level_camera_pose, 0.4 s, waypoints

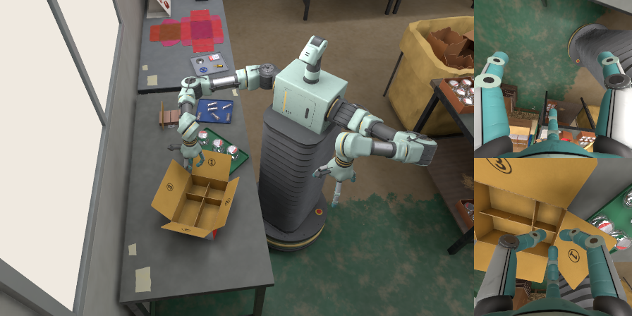R -214 1311 1000, -2 100 -5, 47 6 88, 26, tips 0 -21 146, 18 11 146, -18 11 146. L 359 1104 739, 0 100 0, -77 0 63, 142, tips 0 82 147, 71 -41 147, -71 -41 147. Base. Camera 2345, 0 78 62, 100 1 0
R446828500498600495547506588026t500500500i500500500m500500500 L590776435500600500423500563142t500500500i500500500m500500500 B500500500

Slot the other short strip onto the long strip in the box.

R429831537499600497571503570027m499500501
